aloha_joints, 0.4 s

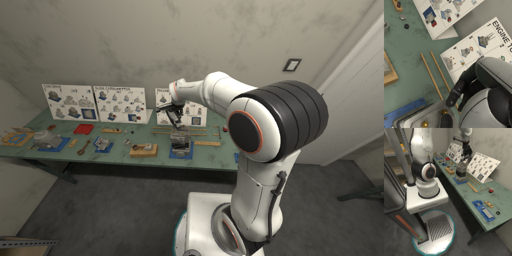R joints -29 12 108 -9 42 -16, 535 291 1044, -18 -13 -97, 82 53 -22, 4, tips 24 48 154, 26 86 157, 9 61 105, -14 57 94, -30 56 84. Torso joints 571. Base. Head 3 49. Camera 19 162 1634, 65 3 -76, 5 -100 0
[-0.505, 0.201, 1.892, -0.152, 0.730, -0.286, 0.03, 0.024, 0.048, 0.154, 0.026, 0.086, 0.157, 0.009, 0.061, 0.105, -0.014, 0.057, 0.094, -0.030, 0.056, 0.084, 0.571, 0.000, 0.000, 0.000, 0.053, 0.862]

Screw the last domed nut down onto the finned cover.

[-0.441, 0.261, 1.813, 0.126, 0.873, -1.071, 0.03, 0.024, 0.048, 0.154, 0.026, 0.085, 0.157, 0.009, 0.061, 0.105, -0.014, 0.056, 0.093, -0.030, 0.056, 0.084, 0.571, 0.000, 0.000, 0.000, 0.053, 0.862]
